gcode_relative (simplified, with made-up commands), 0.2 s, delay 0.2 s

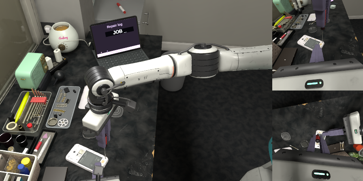R 635 -77 119, 4 1 -100, 30 95 2, 17. L 654 -32 26, 22 -79 -58, -96 -26 0, 0. Camera 481 382 819, 8 -70 -71, -99 -11 0

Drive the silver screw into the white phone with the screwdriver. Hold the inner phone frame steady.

T1 G91 G1 X0.5 Y0.1 Z0.9 A0.6 B0.4 C-24.2 S0.3
